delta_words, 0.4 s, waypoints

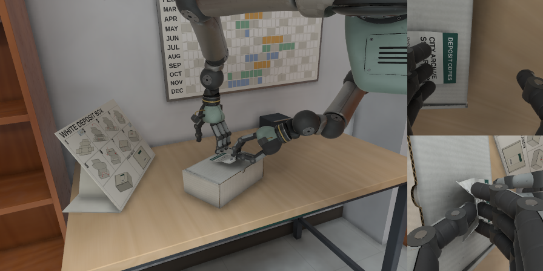R 94 391 862, -83 50 26, -38 -84 39, 0, tips 0 -6 145, 23 5 146, 0 8 147, -23 4 145. L 2 377 940, -7 99 7, -73 -10 68, 90, tips 0 55 145, 23 -52 147, 0 -53 147, -23 -52 147. Base. Camera 511, -2 35 94, 100 6 0

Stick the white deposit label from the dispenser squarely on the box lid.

R right 0t500505498i500500500m500493497r500500500 L right 0 ccw 1 open 1t500500500i500500500m500500500r500500500 B500500500
